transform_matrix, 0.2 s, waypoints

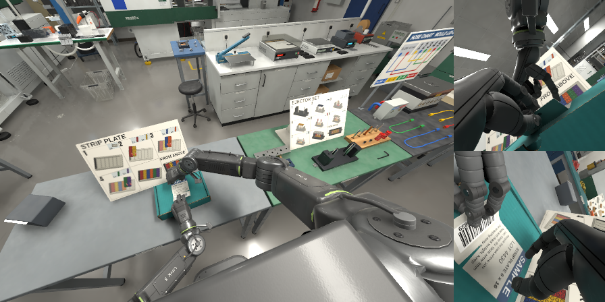R 531 83 89, 31 2 -95, -7 100 0, 18, tips 13 18 104, 13 61 105, 5 36 62, -8 34 56, -18 33 50. L 445 73 83, 86 9 -50, -49 -10 -87, 0, tips 12 -34 104, 20 -42 105, 5 -44 105, -8 -36 47, -18 -35 43. Base. Head -19 50. Camera 126 -25 728, 60 -21 -77, -33 -95 0
right matrix: -0.948 -0.073 0.309 0.531 -0.070 0.997 0.022 0.083 -0.310 -0.001 -0.951 0.089; gripper: 0.018; thumb: 0.013 0.018 0.104; index: 0.013 0.061 0.105; middle: 0.005 0.036 0.062; ring: -0.008 0.034 0.056; little: -0.018 0.033 0.050
left matrix: 0.132 -0.488 0.863 0.445 -0.990 -0.103 0.093 0.073 0.043 -0.867 -0.497 0.083; gripper: 0.000; thumb: 0.012 -0.034 0.104; index: 0.020 -0.042 0.105; middle: 0.005 -0.044 0.105; ring: -0.008 -0.036 0.047; little: -0.018 -0.035 0.043
base: 0.000 0.000 0.000
head: -0.332 0.874

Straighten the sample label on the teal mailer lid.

right matrix: -0.948 -0.073 0.309 0.527 -0.069 0.997 0.022 0.081 -0.310 -0.001 -0.951 0.068; ring: -0.008 0.034 0.055; little: -0.017 0.033 0.050
left matrix: 0.132 -0.488 0.863 0.444 -0.990 -0.103 0.093 0.073 0.043 -0.867 -0.497 0.083; thumb: 0.013 -0.040 0.102; index: 0.018 -0.039 0.103; middle: 0.005 -0.040 0.103; ring: -0.009 -0.035 0.047
head: -0.331 0.874
